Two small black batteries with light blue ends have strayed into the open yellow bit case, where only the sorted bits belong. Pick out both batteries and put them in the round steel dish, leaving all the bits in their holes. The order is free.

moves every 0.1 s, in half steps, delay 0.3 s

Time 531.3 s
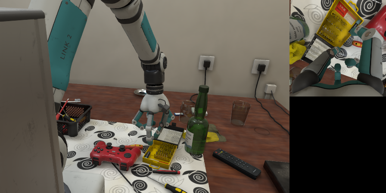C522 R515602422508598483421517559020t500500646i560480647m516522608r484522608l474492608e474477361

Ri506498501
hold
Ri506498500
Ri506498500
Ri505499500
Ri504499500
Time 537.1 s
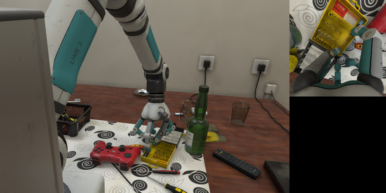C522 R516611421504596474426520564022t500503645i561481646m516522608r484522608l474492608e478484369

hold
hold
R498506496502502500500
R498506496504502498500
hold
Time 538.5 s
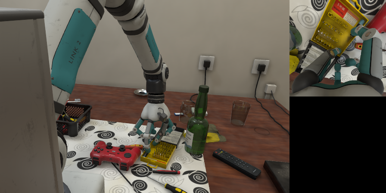C522 R516611421505597477427519566022t500504644i561481646m516522608r484522608l474492608e478483368

hold
Ri488504500
R498506498i488504499
Ri488505499
Ri489506499
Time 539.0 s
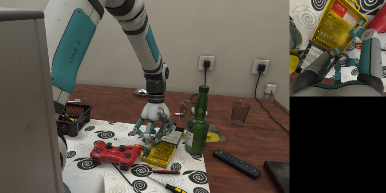C522 R516611421505597476427520566022t500503644i556481646m516522608r484522608l474492608e478483368

Ri492506500
Ri494506501
Ri496506502
Ri498505502
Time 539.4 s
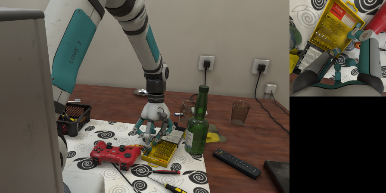C522 R515611421504597476427520566022t500503644i550483646m516522608r484522608l474492608e478483369

Ri501504502
Ri505502502
Ri508500501
R498510494i510499500
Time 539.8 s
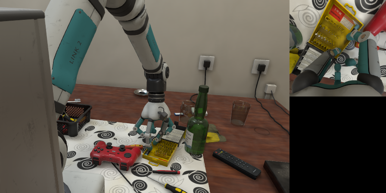C522 R516611422504597476427520566022t500503644i547485647m516522608r484522608l474492608e478483369

Ri510499499
Ri509499499
Ri505500499
Ri499501499
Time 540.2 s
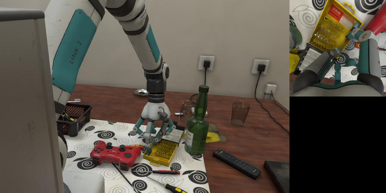C522 R516611421504597476427520566022t500504644i552484647m516522608r484522608l474492608e478483369

Ri492503499
Ri488503499
hold
Ri491502501
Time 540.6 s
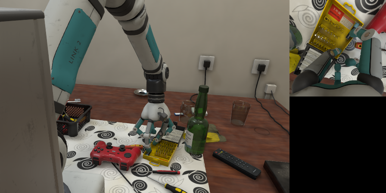C522 R516611421505597476427519566023t500505644i556482646m516522608r484522608l474492608e478483368

Ri494502502
Ri496503502
Ri499503502
Ri503504502
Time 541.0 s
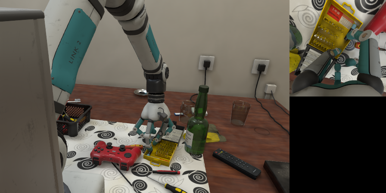C522 R516611421504597476427519566023t500504644i548483646m516522608r484522608l474492608e478483368

Ri507505501
Ri510506500
Ri512506499
Ri510506498
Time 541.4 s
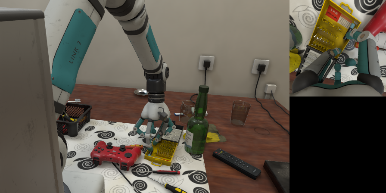C522 R516611421504597476427520566022t500504644i547483647m516522608r484522608l474492608e478483369

Ri510505498
Ri508504498
Ri504502500
Ri502500501
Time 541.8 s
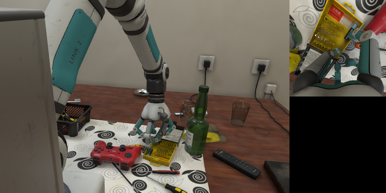C522 R516611421504597476427520566023t500505643i552485646m516522608r484522608l474492608e478483369

R498504496498502500500i497499502
R498504498492500504500i494498502
R498504498488496505500i493497502
R498504498492490506500i499500500
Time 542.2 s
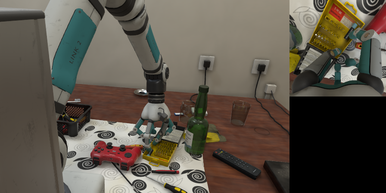C522 R516611421505597476427519566023t500505643i553485646m516522608r484522608l474492608e478483368

R498504496496488504500
R498504496498492502500
hold
hold
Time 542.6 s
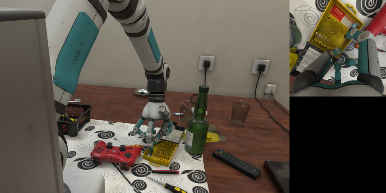C522 R516611421503596471423521561022t500504644i548483647m516522608r484522608l474492608e479485371

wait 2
R498504496500494502500
R498504496502488502500
R498504496506492500500
R498504494510496499500
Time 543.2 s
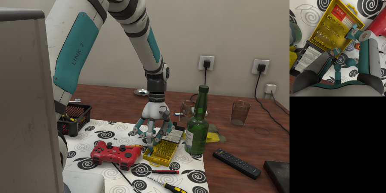C522 R516611421503595470422521559022t500504644i550484647m516522608r484522608l474492608e479485371

hold
R498504496
hold
hold
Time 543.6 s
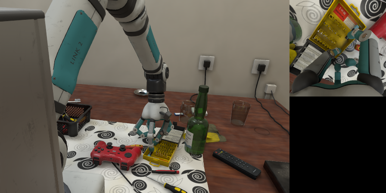C522 R516611421505597475418518555022t500504644i550484647m516522608r484522608l474492608e478483369

hold
Ri490504500
Ri491503500
Ri492503500
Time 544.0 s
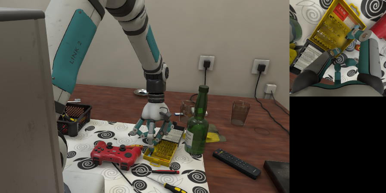C522 R516611421505597475418518555022t500504644i551483647m516522608r484522608l474492608e478483369

Ri495502500
Ri497502501
hold
Ri498501501
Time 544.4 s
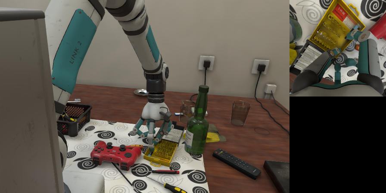C522 R516611421505597475418518555022t500504644i548484647m516522608r484522608l474492608e478483369

hold
Rt499497502i499501500
Rt499497502
Rt499497502i500501500
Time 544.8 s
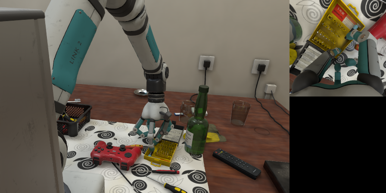C522 R516611422505597475418518555022t500504644i547484648m516522608r484522608l474492608e478483369

Rt499497502
Rt499496502i501501501
Rt499496502
Rt499496502
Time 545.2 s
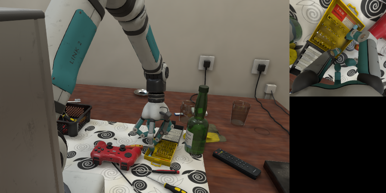C522 R516611422505597475418518555022t500504644i547484647m516522608r484522608l474492608e478483369

Rt498497502i502501501
Rt498497502
Rt498497502i502500501
Rt498497502
Rt498497502
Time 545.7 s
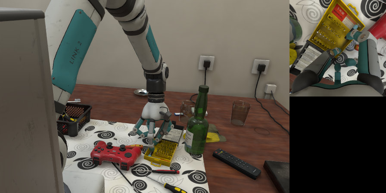C522 R516611421505597475418518555022t500503644i548484647m516522608r484522608l474492608e478483369

Rt498497502
Rt498497502
Rt498497502
Rt498497502
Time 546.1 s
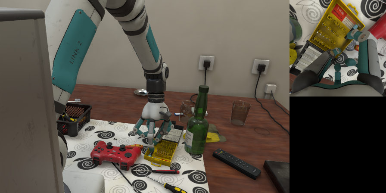C522 R516611422505597475418518555022t500504644i549484648m516522608r484522608l474492608e478483369

Rt498497502
Rt498497502
Rt498496502
Rt497496502
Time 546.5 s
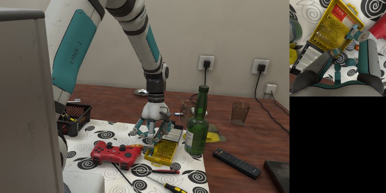C522 R516611422505597475418518555023t500504644i550484648m516522608r484522608l474492608e478483369

Rt497496502
Rt497497502i500501500
Rt497497502
Rt497497502
Rt497497502
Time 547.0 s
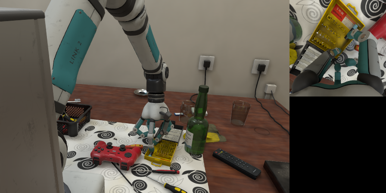C522 R516611422505597475418518555022t500504644i550484648m516522608r484522608l474492608e478483369

Rt497496502
Rt497496502
Rt497496502
Rt497497502
Rt497497502
Rt497497502
Rt497497502
Rt497497502
Rt497497502
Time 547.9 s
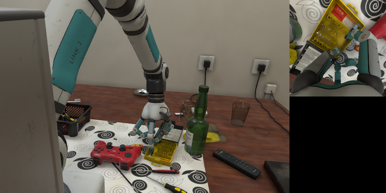C522 R516611421505597475418518555022t500504644i550484648m516522608r484522608l474492608e478483369

Rt497497502
Rt497497502
Rt497497502
Rt497497502
Rt497497502
Rt497496502
Rt497496502
Rt497496502i501500500
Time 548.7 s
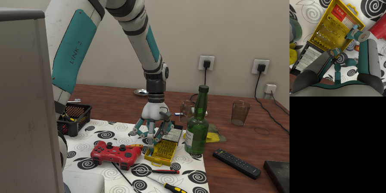C522 R516611421505597475418518555023t500504644i550484648m516522608r484522608l474492608e478483369

Rt497497502
Rt496497502
Rt496497502i500500501
Rt496497502
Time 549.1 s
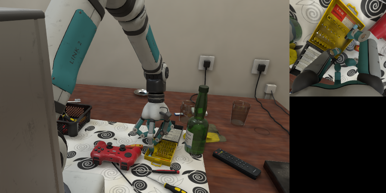C522 R516611421505597475418518555022t500504644i550484648m516522608r484522608l474492608e478483369

Rt496497502
Rt496497502i499501500
Rt496497502
Rt496497502
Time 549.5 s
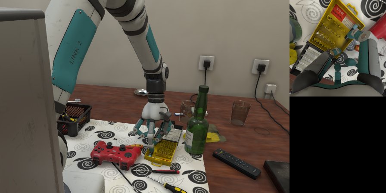C522 R516611421505597475418518555023t500504644i550483648m516522608r484522608l474492608e478483369

R498504496498500500500t496497502
Rt496497502
R500504496498500502500t496497502
Rt496497502
R498504496498500500500t500495503i492503500
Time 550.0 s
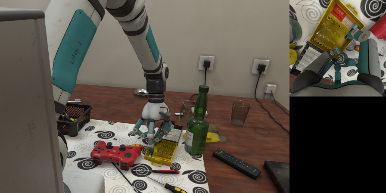C522 R516611421505596474418519555023t500504643i550484648m516522608r484522608l474492608e478483369

R498504496498500500500
Rt500495503
R498504496498500500500i496502500
R498504496498500500500t500496503i497501500
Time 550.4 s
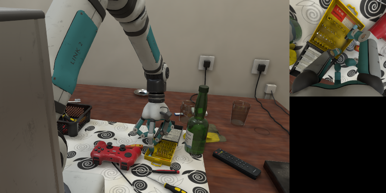C522 R516611421504596473418519554023t500505643i549484648m516522608r484522608l474492608e478484370

R500504496498500502500i498501500
Ri499500500
R498504496498500500500t499496502i500500501
Rt499496503
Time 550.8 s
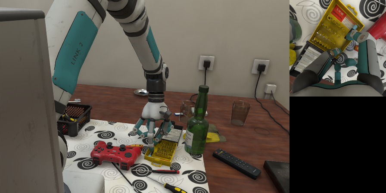C522 R516611421504596471418520554023t500504644i547485648m516522608r484522608l474492608e479484371

Rt500495503i494502500
Ri493503499
hold
Ri495502500
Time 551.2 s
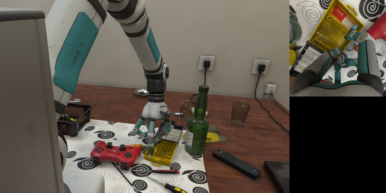C522 R516611421504595470418520554023t500505644i546486649m516522608r484522608l474492608e479485371

Rt500496502i497501500
hold
hold
Rt500497502i498501500
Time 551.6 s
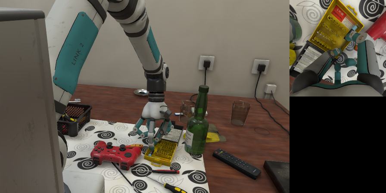C522 R516611421504595470418520554023t500504644i544486648m516522608r484522608l474492608e479485371

hold
hold
Ri498500500
Rt499497502i499500500
